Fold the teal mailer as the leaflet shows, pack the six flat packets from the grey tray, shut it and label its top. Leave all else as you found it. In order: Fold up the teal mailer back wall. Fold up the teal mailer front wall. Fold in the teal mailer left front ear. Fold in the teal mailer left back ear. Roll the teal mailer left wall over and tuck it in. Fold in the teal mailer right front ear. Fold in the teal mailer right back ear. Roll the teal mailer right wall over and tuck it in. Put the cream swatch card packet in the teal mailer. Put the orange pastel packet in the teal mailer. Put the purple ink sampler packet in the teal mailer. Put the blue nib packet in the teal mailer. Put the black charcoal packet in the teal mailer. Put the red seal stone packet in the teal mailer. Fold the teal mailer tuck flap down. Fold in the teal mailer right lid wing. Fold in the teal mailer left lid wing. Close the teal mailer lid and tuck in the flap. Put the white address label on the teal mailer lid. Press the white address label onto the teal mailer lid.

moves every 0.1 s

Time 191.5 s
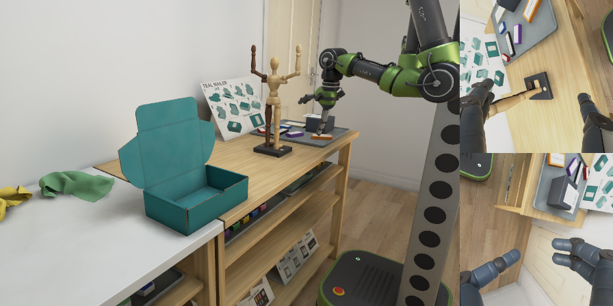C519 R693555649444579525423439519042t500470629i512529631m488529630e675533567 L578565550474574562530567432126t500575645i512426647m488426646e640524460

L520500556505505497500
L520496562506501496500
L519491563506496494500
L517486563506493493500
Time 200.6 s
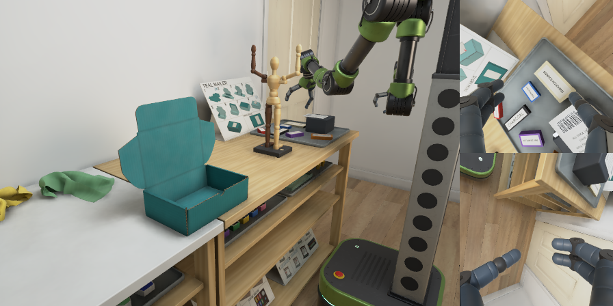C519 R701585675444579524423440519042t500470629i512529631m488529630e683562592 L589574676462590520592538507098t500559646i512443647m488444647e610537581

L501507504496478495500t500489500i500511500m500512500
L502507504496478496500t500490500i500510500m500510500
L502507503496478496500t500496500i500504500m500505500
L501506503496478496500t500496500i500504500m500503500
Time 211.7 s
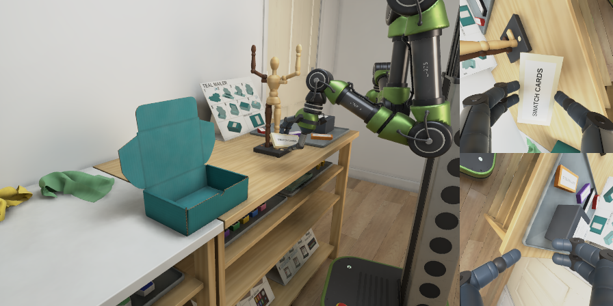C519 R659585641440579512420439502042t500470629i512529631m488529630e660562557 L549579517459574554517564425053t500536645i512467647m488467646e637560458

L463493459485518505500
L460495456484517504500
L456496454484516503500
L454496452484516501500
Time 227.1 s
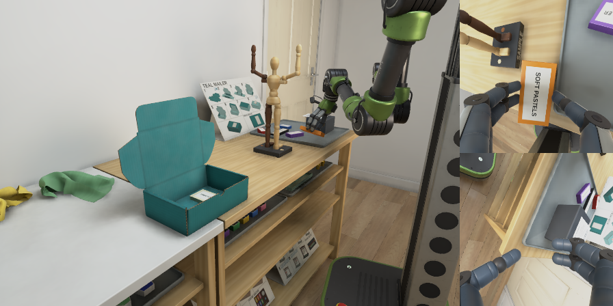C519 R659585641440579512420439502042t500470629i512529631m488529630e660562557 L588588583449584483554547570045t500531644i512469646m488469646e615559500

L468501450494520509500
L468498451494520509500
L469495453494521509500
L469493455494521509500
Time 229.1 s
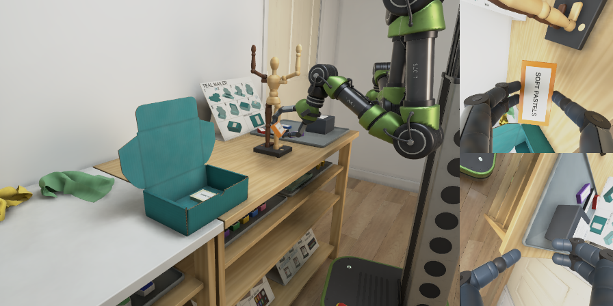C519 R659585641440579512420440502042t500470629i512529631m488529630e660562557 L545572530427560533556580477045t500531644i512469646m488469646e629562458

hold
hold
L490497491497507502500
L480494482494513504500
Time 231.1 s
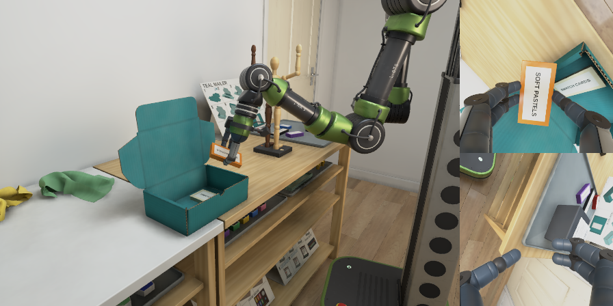C519 R659585641440579512420440502042t500470629i512529631m488529630e660562557 L496576467468584543496544411045t500531644i512469646m488469646e593560468

L475503444487517492500
L477502447488518491500
L479502451488518491500
L480501456489518490500
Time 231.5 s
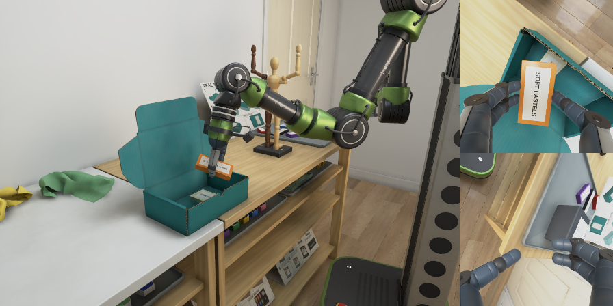C519 R659584641440579512420440502042t500470629i512529631m488529630e660562557 L490577451484591537482535408045t500531644i512469646m488469646e579555463

L481501462490519490500
L482500468490519490500
L483500475491519490500
L483500481491519490500
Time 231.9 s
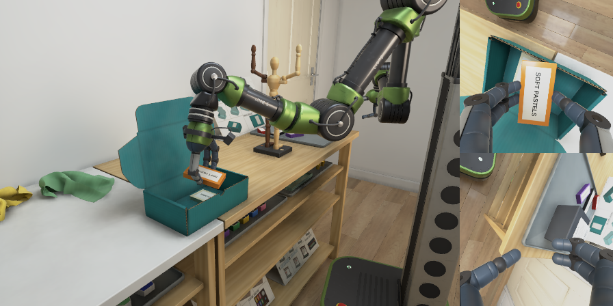C519 R659584641440579512420440502042t500470629i512529631m488529630e660562557 L483578438506596527464527411045t500531644i512469646m488469646e567548458

L484501489492519490500
L484501495493520490500
L485502502494520490500
L485502506494519491500
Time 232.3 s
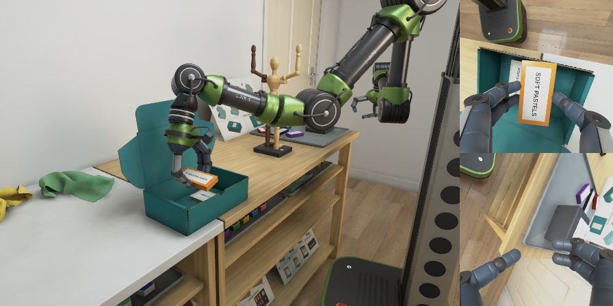C519 R659584641440579512420440502042t500470629i512529631m488529630e660562557 L477579436523596516447526419045t500531644i512469646m488469646e557541458

L490502506495513493500
hold
L500499501499502499500
hold
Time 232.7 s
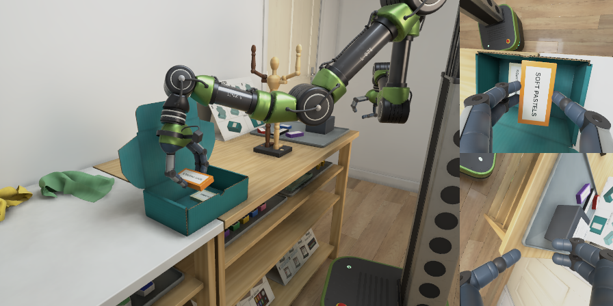C519 R659584641440579512420440502042t500470629i512529631m488529630e660562557 L475580437529595511441526423045t500531644i512469646m488469646e553538459

hold
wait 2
Lt500486497
L501499501
hold
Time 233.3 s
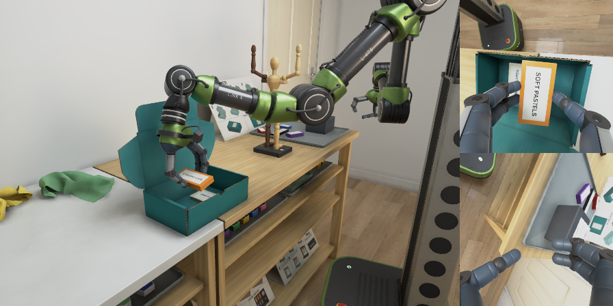C519 R659584641440579512420440502042t500470629i512529631m488529630e660562557 L475580437528595511441526423045t500531645i512469646m488469646e553538459

hold
L497513505495501504500
L493528509491501508500
L493542510488501510500
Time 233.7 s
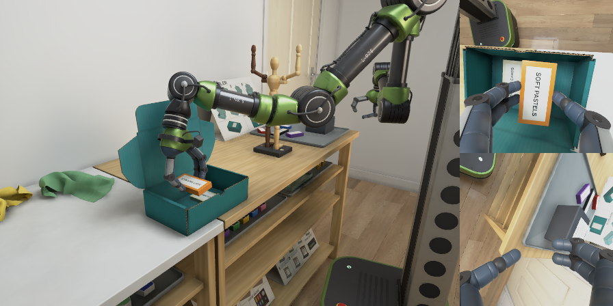C519 R659584641440579512420440502042t500470629i512529631m488529630e660562557 L473585438524597505440518422045t500531645i512469646m488469646e555539461

L496546507488500509500
L499544504491500508500
L501539502493500506500
L502530501
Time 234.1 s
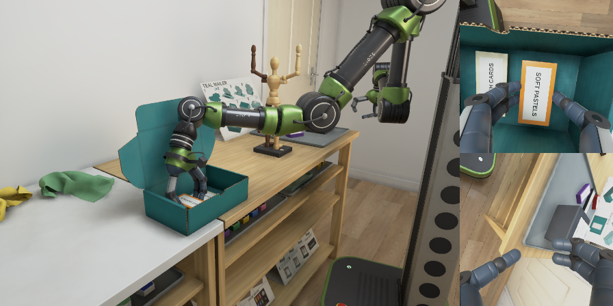C519 R659584641440579512420440502042t500470629i512529631m488529630e660562557 L473600439516599494439505421045t500531645i512469646m488469646e560544465

L502522500
L501512500
hold
hold
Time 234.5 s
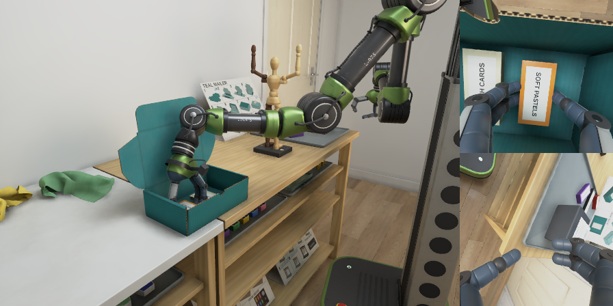C519 R659585641440579512420439502042t500470629i512529631m488529630e660562557 L473604439515599493439504421045t500531645i512469646m488469646e561545465

hold
L500500500
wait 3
Lt500488498i500511498m500512497
Lt500495499i500505499m500505499
Lt500501500i500499500m500499500
Lt500502500i500498500m500498500
Lt500503500i500497500m500497500
Lt500504500i500496500m500496500
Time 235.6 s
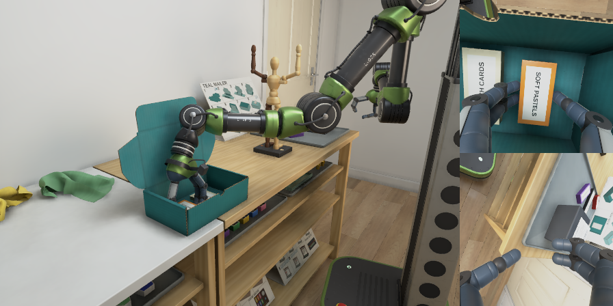C519 R659585641440579512420440502042t500470629i512529631m488529630e660562557 L472604440515599493439504421050t500533645i512467646m488467646e561545465

Lt500507500i500494500m500494500
Lt500508500
Lt500508501
Lt500507501
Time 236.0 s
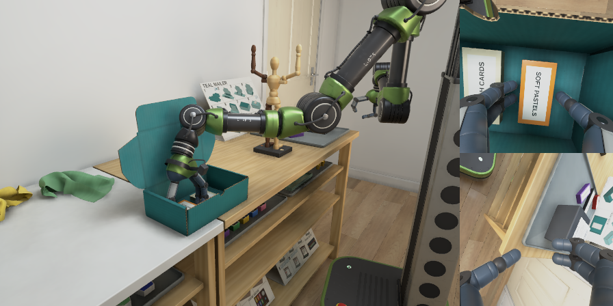C519 R659585641440579512420440502042t500470629i512529631m488529630e660562557 L472604440515599493439504421061t500540645i512462646m488462646e561545466

L501499499
L502486499502500500500t500504501
L502469499505500501500
L502456498510499502500t500498500
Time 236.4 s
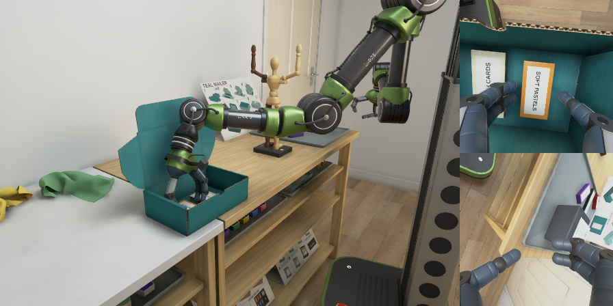C519 R659584641440579512420440502042t500470629i512529631m488529630e660562557 L472598439514599496439506421066t500544646i512461646m488461646e561545465

L503453498516499502500t500496500
L509453499518500501500
L517454501517502499500
L527463515511507500500
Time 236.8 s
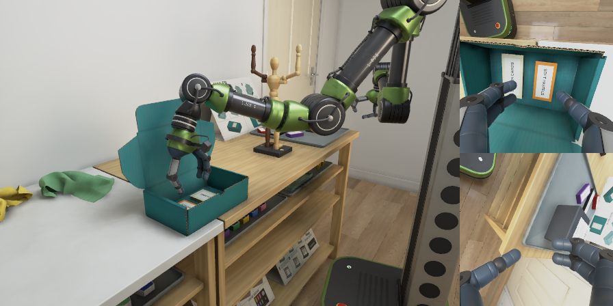C519 R659584641440579512420440502042t500470629i512529631m488529630e660562557 L475585440512598513439518423062t500540646i512461646m488461646e562545461

L534475532504511503500
L540485546498514505500
L542490552496514506500
L544492552495513505500
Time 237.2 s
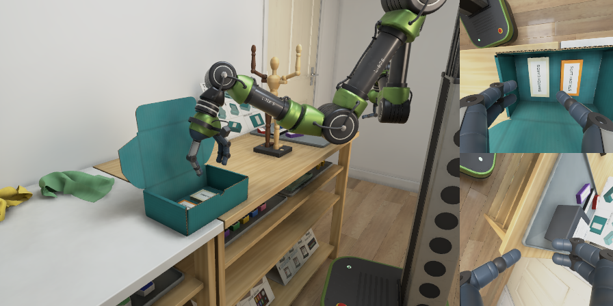C519 R659584641440579512420440502042t500470629i512529631m488529630e660562557 L488578454509599512426515434062t500540646i512461646m488461646e573552466

L544493550495512505500
L545493549494511504500
L546493548494511503500
L547493547495511503500
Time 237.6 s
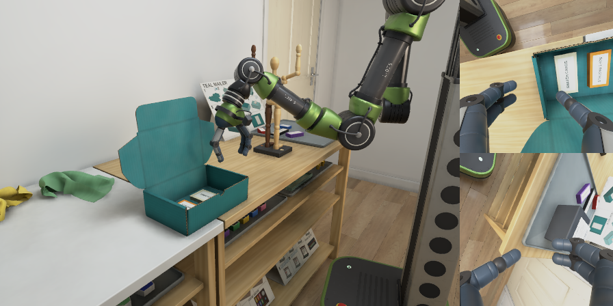C519 R659584641440579512420440502042t500470629i512529631m488529630e660562557 L503575471505600504417506444062t500540646i512461646m488461646e589559472

L549493545495511503500
L550493543495511503500
L551493542494512502500
L552493541494512502500
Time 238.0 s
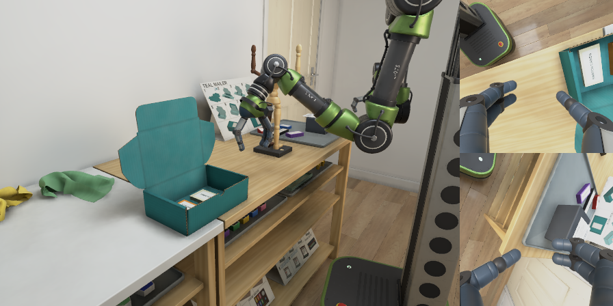C519 R659585641440579512420440502042t500470629i512529631m488529630e660562557 L518573484501600497411500454062t500540646i512461646m488461646e604562474

L553493540494512503500
L554494539494513503500
L554495538494514503500
L554496539494516503500
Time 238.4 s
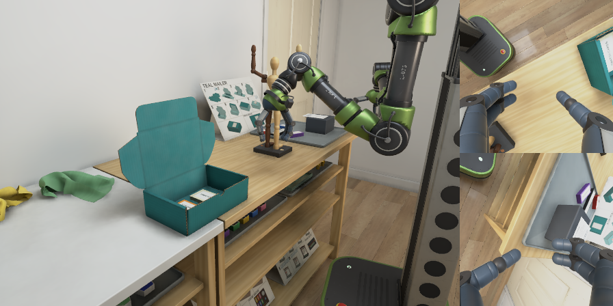C519 R659585641440579512420440502042t500470629i512529631m488529630e660562557 L535571498496599490406493468062t500540646i512461646m488461646e616563471

L553498540493517503500
L550501543493519503500
L546505546493520503500
L541509549493521503500
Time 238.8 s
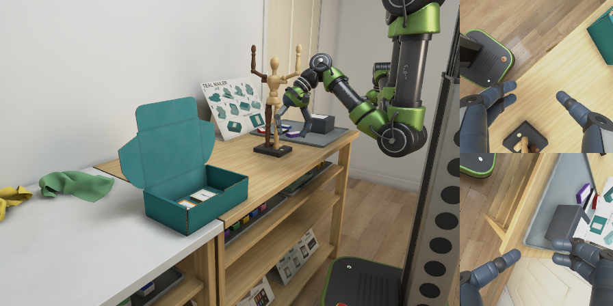C519 R659585641440579512420440502042t500470629i512529631m488529630e660562557 L554571514487597482401486493062t500540646i512461646m488461646e621563465

L538513552493521502500
L534516554494521501500
L531518556494521500500
L528520557494520498500
